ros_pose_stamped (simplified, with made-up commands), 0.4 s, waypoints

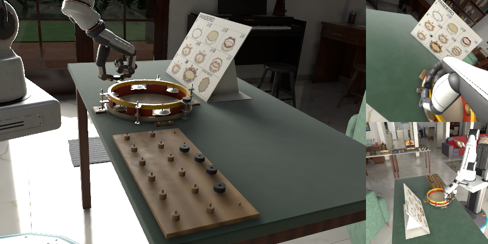R 493 147 55, -1 0 -100, 99 -15 -1, 9, tips 24 44 154, 26 86 156, 9 61 101, -14 57 90, -30 56 82. Base. Camera -146 -936 426, 61 69 -38, 76 -64 6
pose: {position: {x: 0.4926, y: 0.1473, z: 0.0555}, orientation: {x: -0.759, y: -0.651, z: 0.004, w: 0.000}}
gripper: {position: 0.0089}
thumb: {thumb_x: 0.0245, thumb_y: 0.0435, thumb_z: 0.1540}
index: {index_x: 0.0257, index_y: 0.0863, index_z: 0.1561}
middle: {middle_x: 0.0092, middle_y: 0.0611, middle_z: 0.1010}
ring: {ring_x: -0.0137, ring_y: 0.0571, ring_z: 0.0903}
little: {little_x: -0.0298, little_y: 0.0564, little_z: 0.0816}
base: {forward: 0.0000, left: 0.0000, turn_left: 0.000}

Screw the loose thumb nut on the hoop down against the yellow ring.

pose: {position: {x: 0.4928, y: 0.1463, z: 0.0564}, orientation: {x: -0.896, y: -0.443, z: 0.003, w: 0.000}}
gripper: {position: 0.0000}
thumb: {thumb_x: 0.0248, thumb_y: 0.0490, thumb_z: 0.1523}
index: {index_x: 0.0258, index_y: 0.0813, index_z: 0.1541}
middle: {middle_x: 0.0093, middle_y: 0.0610, middle_z: 0.0944}
ring: {ring_x: -0.0137, ring_y: 0.0581, ring_z: 0.0840}
little: {little_x: -0.0297, little_y: 0.0575, little_z: 0.0764}
base: {forward: 0.0001, left: -0.0001, turn_left: 0.000}
